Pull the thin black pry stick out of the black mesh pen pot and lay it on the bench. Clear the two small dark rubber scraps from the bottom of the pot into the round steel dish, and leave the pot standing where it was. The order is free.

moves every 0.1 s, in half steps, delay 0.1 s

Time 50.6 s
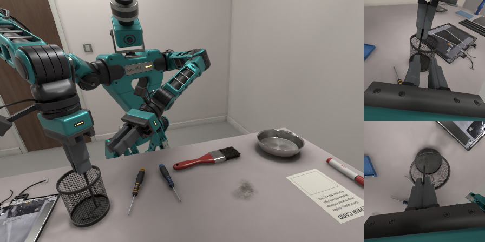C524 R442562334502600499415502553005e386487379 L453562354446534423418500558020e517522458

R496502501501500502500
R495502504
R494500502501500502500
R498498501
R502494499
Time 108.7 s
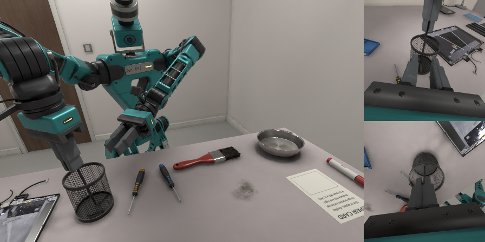C524 R440558334503600508408500539005e384491378 L452562356454534418413500549027e511511457

R502492506
R502490506
R502490506
R503490507
R503490507
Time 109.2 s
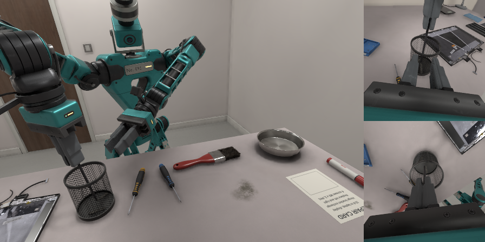C524 R441555336503600508408500539005e384490379 L452562356454534418413500549027e511511457

R503490507
hold
hold
R500500500
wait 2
R499498503
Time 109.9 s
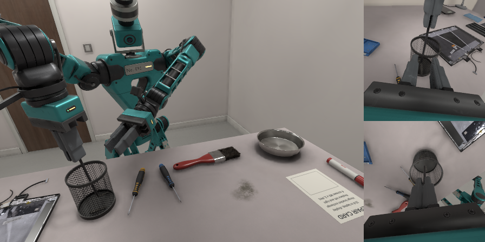C524 R441554337503600508408500539005e384489379 L452562356454534418413500549027e511511457

R500494504e494504500
R503494507
R503494507
R504492509
R504492511
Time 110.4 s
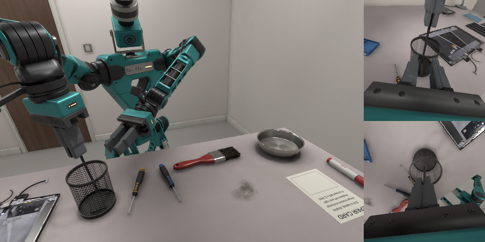C524 R442552339503600508408500539005e383489380 L452562356454534418413500549027e511511457

R504492511
R504492509
R504494511
R504496511
hold
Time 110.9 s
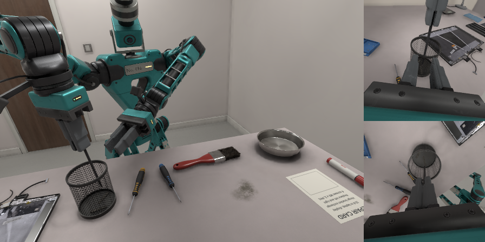C524 R443550342503600508408500539005e382488381 L452562356454534418413500549027e511511457

hold
R500500500
hold
R499500496498500501500
R493510483492498501500
R487522468484498504500
R484528461481498507500
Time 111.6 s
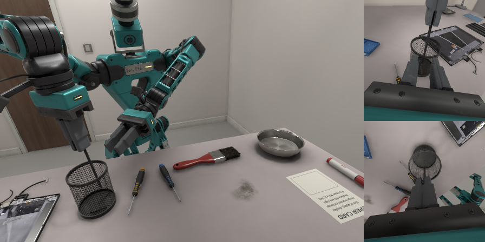C524 R442552339502600504408501539005e382488380 L452562356454534418413500549027e511511457

R487528462481498507500
R491520473
R495508483
R495500483
R494500481498500501500
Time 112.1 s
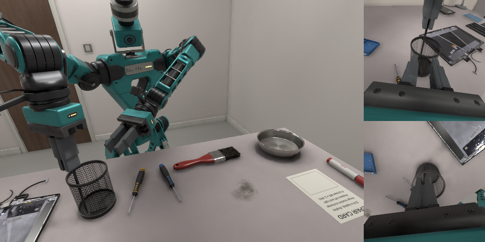C524 R439557331498600494407501538005e384489379 L452562356454534418413500549027e511511457

R495500478
R495500478500500500500
R499498492509500496500
R500498506517500493500
R503502514519500493500
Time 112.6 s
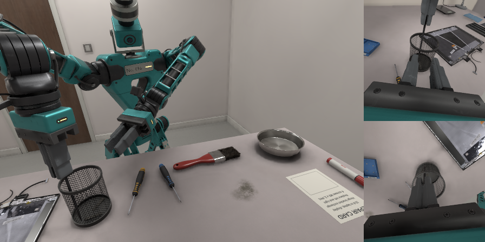C524 R438556327500600498407501538005e385490378 L452562356454534418413500549027e511511457

R504508516517500495500
hold
R501502504504500499500
R501500502
hold
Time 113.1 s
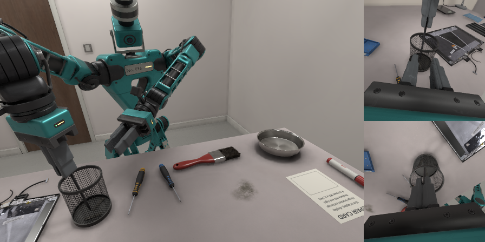C524 R439557330503600508407500538005e386492377 L452562356454534418413500549027e511511457

hold
R501504502
R501508504
R503506507
R504500511
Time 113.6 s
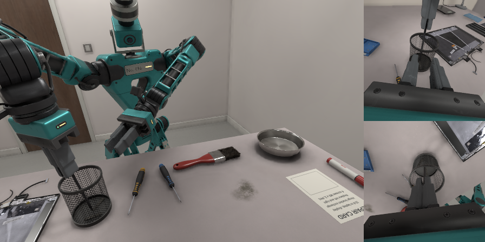C524 R440559331503600508407500538005e385492377 L452562356454534418413500549027e511511457

R504496509
R502494506
R501490504
R500486506
R502484510
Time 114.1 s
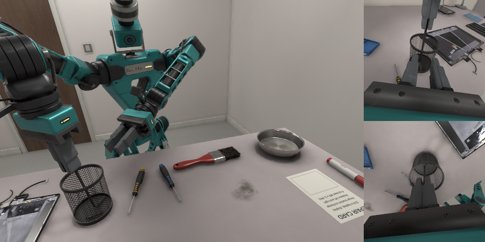C524 R440556333503600508407500538005e385491378 L452562356454534418413500549027e511511457

R503482514
R508478525e490494506
R512474536
R510480530
R508490520
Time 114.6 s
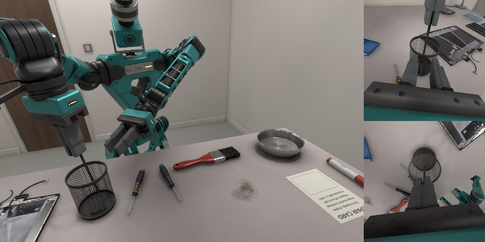C524 R442551339503600508407500538005e383488380 L452562356454534418413500549027e511511457

R507496512
R504498509
R502498506
hold
hold
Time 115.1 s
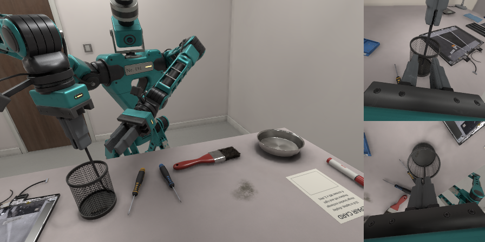C524 R443550342503600508407500538005e382488380 L452562356454534418413500549027e511511457

R501500502
R500500506
R502500510
R503500514
R503500514
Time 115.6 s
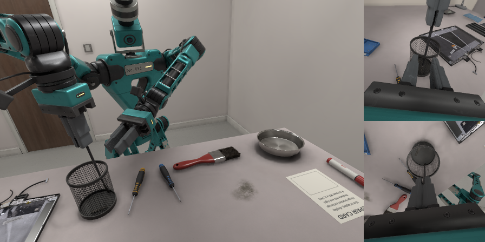C524 R444549344503600508407500538005e382487381 L452562356454534418413500549027e511511457

R503500512
R501500508
hold
hold
hold
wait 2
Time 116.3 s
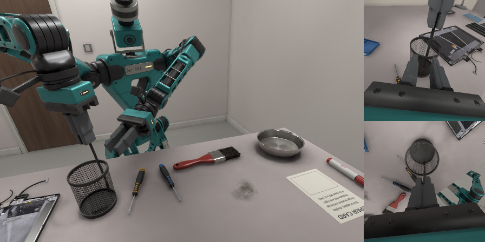C524 R444549345503600508407500538005e381487381 L452562356454534418413500549027e511511457

hold
hold
R503500501
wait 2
R500498500
R498496501
R499496498
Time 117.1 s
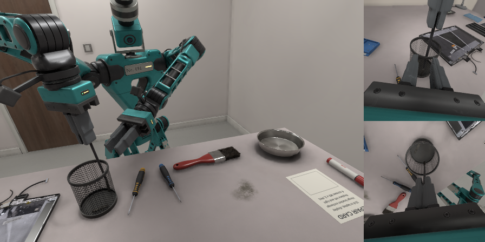C524 R444549346503600508407500538005e381487382 L452562356454534418413500549027e511511457

R496498491504500499500
R493504481507500497500
R490520476511500496500
R490536476515500494500
R492542480517500493500
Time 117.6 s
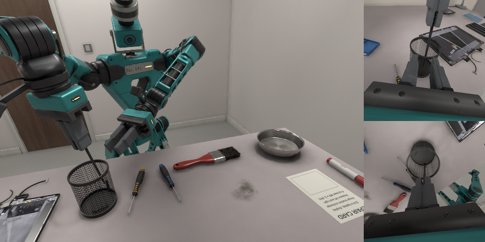C524 R442553341507598517407500538005e383491379 L452562356454534418413500549027e511511457

R494538485515500494500
R497524493509500496500
hold
hold
hold
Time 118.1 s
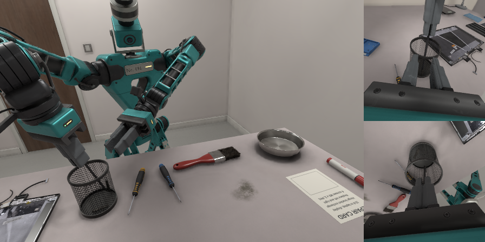C524 R442558339510597524407500537005e384494376 L452562356454534418413500549027e511511457

R501504502
R501510504
R501508504
R502504506
R503502507
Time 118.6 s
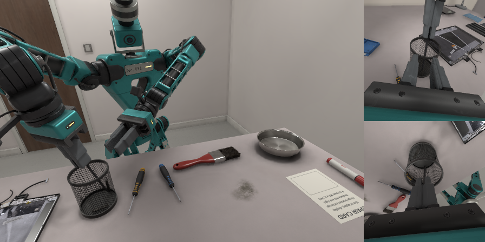C524 R442560340509597524407500538005e384495376 L452562356454534418413500549027e511511457

R502500506
R501498504
R501498504
R502496506
R502494506
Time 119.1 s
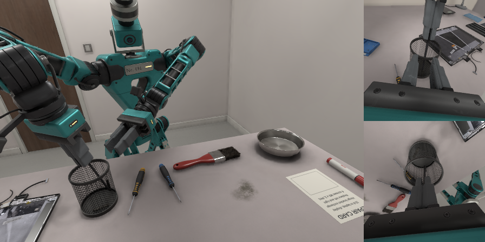C524 R443559341509597524407500538005e383494376 L452562356454534418413500549027e511511457

R501494504
R501496504
hold
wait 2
R499498498
R499494496
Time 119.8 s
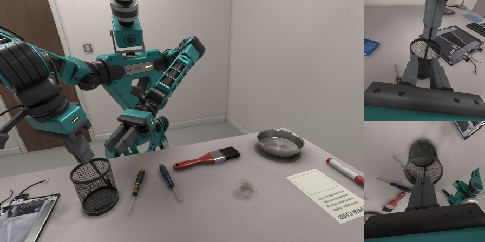C524 R443558342509597524407500538005e383494377 L452562356454534418413500549027e511511457

R499486498
R499476498
R500472500
R500474500
R501482502
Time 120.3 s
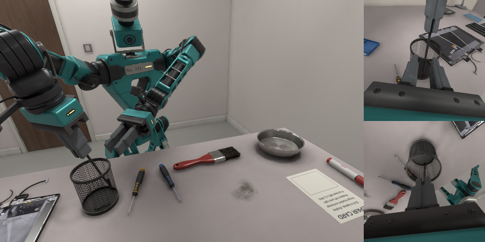C524 R443552341509597524407500538005e383492378 L452562356454534418413500549027e511511457

R501492504
R501498504
R501498504
R501498504
R501498504
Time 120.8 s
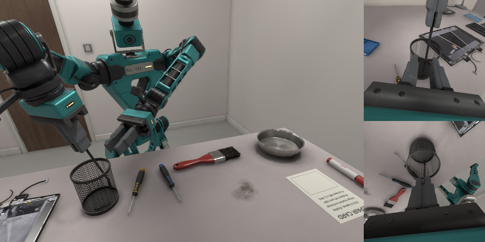C524 R443551342509597524407500538005e383491378 L452562356454534418413500549027e511511457

R501498504
R501498504
R501498504
R501498504
hold
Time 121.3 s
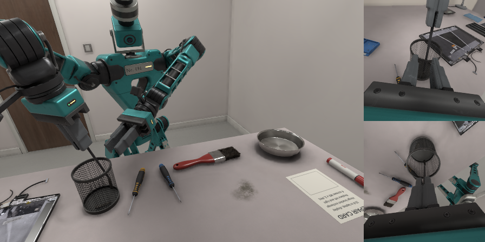C524 R443550343509597524407500538005e383491378 L452562356454534418413500549027e511511457

hold
hold
hold
R499498498
R498498494
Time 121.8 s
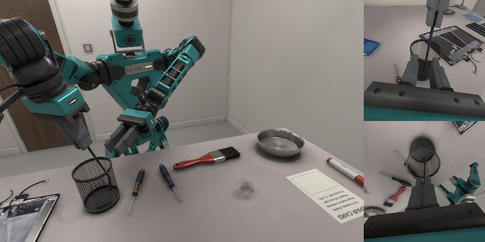C524 R443550343509597524407500538005e383491378 L452562356454534418413500549027e511511457

R497500493
R496506491
R497516493e497514493
R499522496e495516493
R500520500e497508497
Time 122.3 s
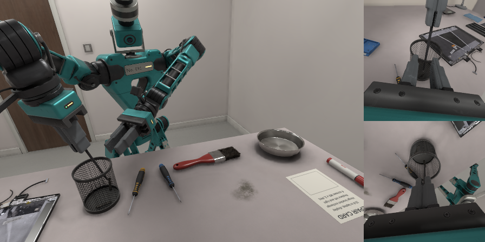C524 R443552341509597524407500538005e383493377 L452562356454534418413500549027e511511457

R501512504
R503504507
R503500507
R502498506
R502496506
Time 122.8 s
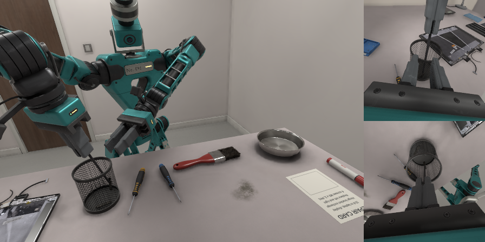C524 R443555343509597524407500537005e382493377 L452562356454534418413500549027e511511457

R502492506
R501490504
R501492504
R501492504
R502490506
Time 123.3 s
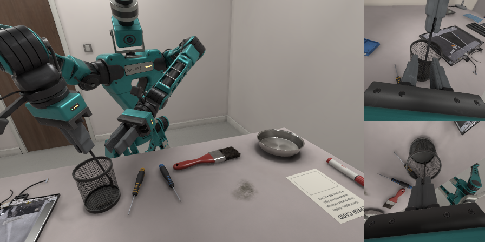C524 R444552344509597524407500538005e382492378 L452562356454534418413500549027e511511457

R502490506
R501490504
R501492504
R501492504
R501492504
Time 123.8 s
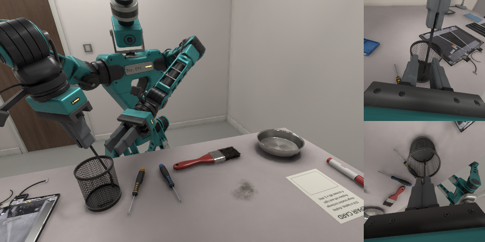C524 R444550345509597524407500538005e382491378 L452562356454534418413500549027e511511457

R501494504
R501496502
hold
R500498500
hold
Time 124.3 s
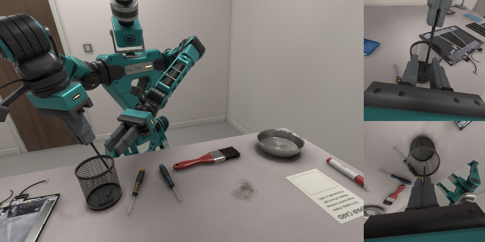C524 R444549345509597524407500538005e382491379 L452562356454534418413500549027e511511457

hold
R497506493491500504500
R493512483479498506500
R493520477471498509500
R492526475468498513500
R491528478470498512500
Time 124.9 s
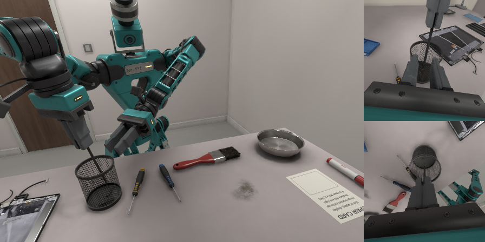C524 R443552342503600508407500537005e382488380 L452562356454534418413500549027e511511457

R493526481478498509500
R494516485487498505500
R495506487
R495502483
R493502477
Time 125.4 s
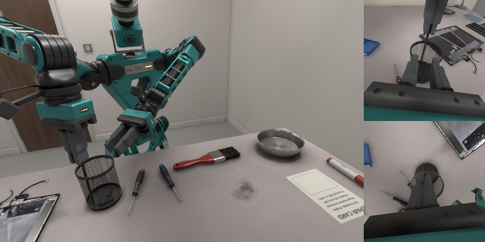C524 R441557337497600493406500535005e383487380 L452562356454534418413500549027e511511457

R492500475
R490500476
R491500478
R492500475
R492500475
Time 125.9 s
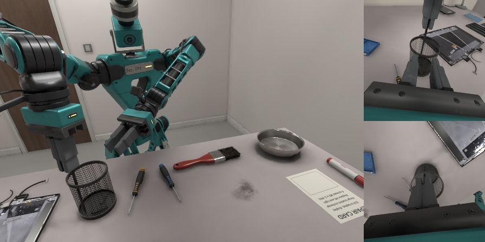C524 R439557330497600494406500535005e384489379 L452562356454534418413500549027e511511457

R494500479
R500498496506500498500
R509496511509500496500
R516502519511500496500
R519508520511500496500
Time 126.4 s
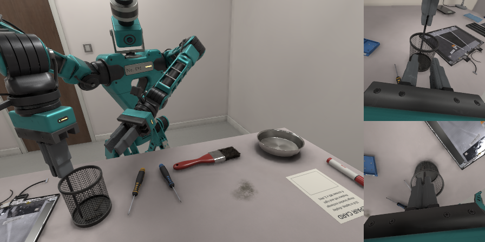C524 R439557329499600498406500535005e386490378 L452562356454534418413500549027e511511457

R513506512507500497500
R504502505504500499500
hold
hold
R498504494506500498500
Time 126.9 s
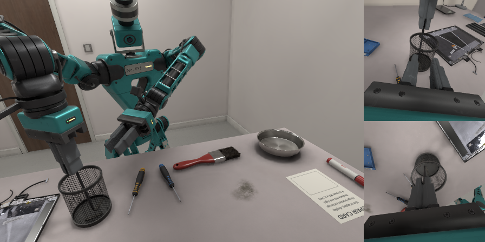C524 R441558331501600503406500535005e386491377 L452562356454534418413500549027e511511457

R496506491509498496500
R499506498507498497500
R501502508
R499498509
R498494505
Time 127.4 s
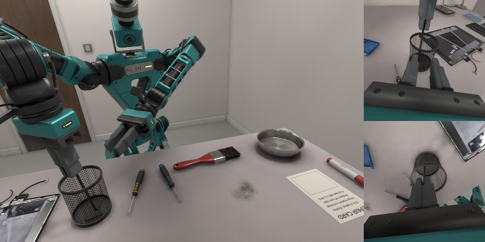C524 R441558331503600508406500534005e386492377 L452562356454534418413500549027e511511457

R498490505
R497486510
R496484512
R498482516
R504476526e486494508
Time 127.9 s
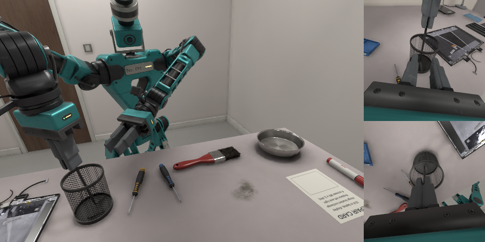C524 R440555334503600508406500534005e384490378 L452562356454534418413500549027e511511457

R509474537e487492510
R508480531e490492508
R506490519
R505496513
R504498511
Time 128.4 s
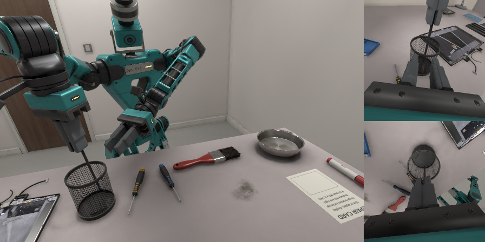C524 R442550341503600508406500534005e381489380 L452562356454534418413500549027e511511457

R502498506
hold
hold
hold
R499500503
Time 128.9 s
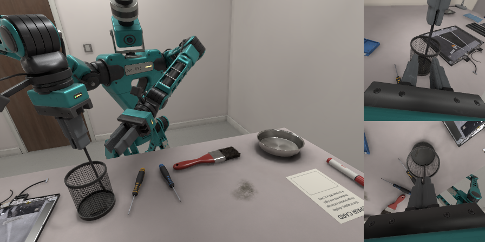C524 R443550342503600508406500534005e381488380 L452562356454534418413500549027e511511457

R501500508
R503500512
R503500514
R504500511
R503502507
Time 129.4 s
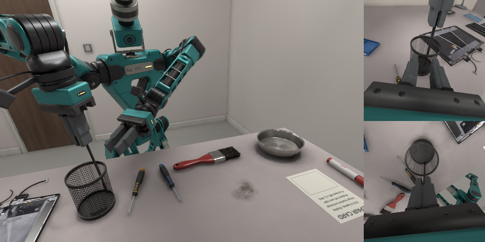C524 R443549345503600508406500534005e381488381 L452562356454534418413500549027e511511457

hold
hold
hold
hold
hold
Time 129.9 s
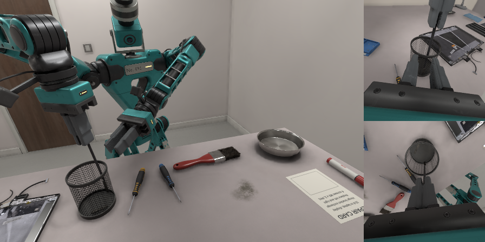C524 R443549345503600508406500534005e380488381 L452562356454534418413500549027e511511457

hold
hold
R501500502
hold
hold
R500498500
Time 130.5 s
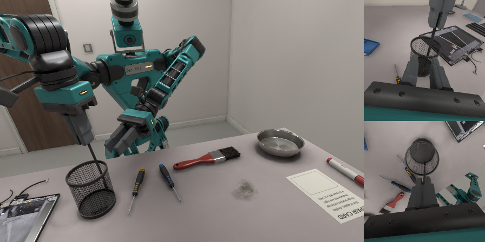C524 R443549345503600508406500534005e380488381 L452562356454534418413500549027e511511457

R500496500
R499496498
R496498491504500499500
R494504481507500497500
R492520475512500497500
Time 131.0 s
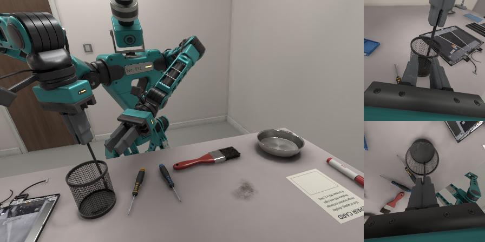C524 R443549344504599510406500534005e381488380 L452562356454534418413500549027e511511457

R490534476516500496500
R492542480517500493500
R494540485515500494500
R497524493509500496500
hold
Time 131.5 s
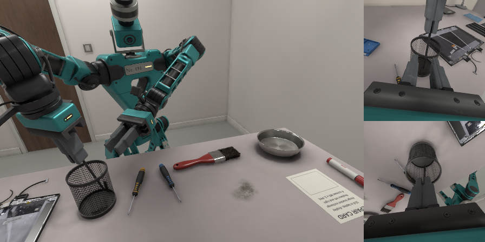C524 R441558338508597524406499534005e384495376 L452562356454534418413500549027e511511457

hold
hold
hold
R501504502 L494500502500496500500
R503506503 L490500502500490500500
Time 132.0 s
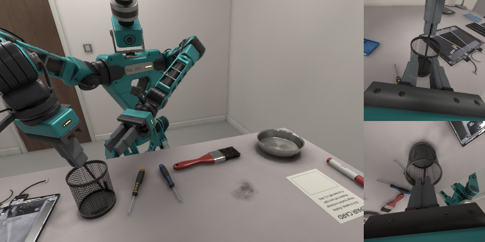C524 R441559339509597525406500534005e384495376 L452562356455534417412500548027e510509457

R501506504 L486500503500486500500
R502504506 L485500506500484500500e468476496
R502502506 L487500505500484500500e488498496
R502500506 L491500504500486500500e499508496
R501498504 L494502502e501508497
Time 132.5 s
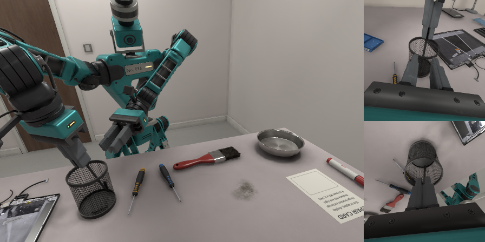C524 R442559340509597524406500534005e383495376 L448562357467534412406500535027e504505456

R501496504 Le502504499
R501492504
R501488504
R501488504
R501490504
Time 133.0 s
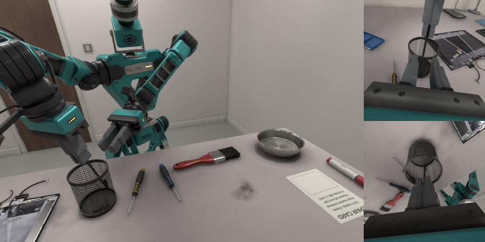C524 R442557341509597524406500534005e383494377 L448562357468534412406500534027e504505456

R501494504
hold
hold
R500498500
hold
R500500500
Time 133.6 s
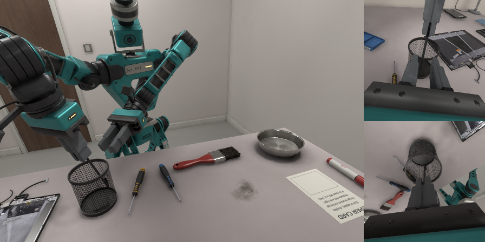C524 R442556341509597524406500534005e383493377 L448562357468534412406500534027e504505456

hold
R501500502
hold
R501498504
R501494504
R501490504
R501488504
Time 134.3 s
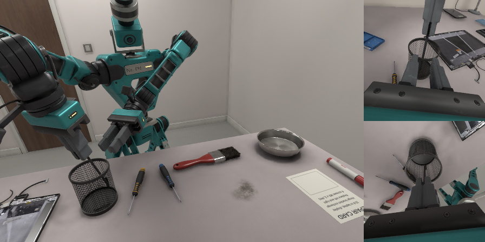C524 R442555342509597524406500534005e383493377 L448562357468534412406500534027e504505456

R501488504
R501486504
R501488504
R501490504
R501494502
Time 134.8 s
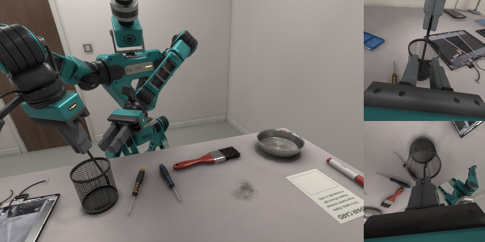C524 R443552343509597524406500534005e383492378 L448562357468534412406500534027e504505456

R501496502
hold
hold
hold
hold
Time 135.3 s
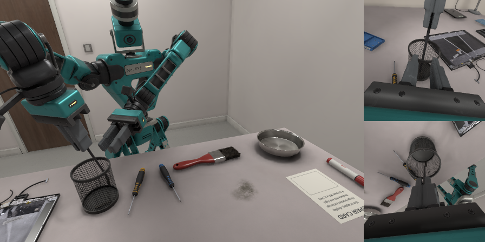C524 R443551343509597524406500534005e383491378 L448562357468534412406500534027e504505456

hold
hold
hold
hold
hold
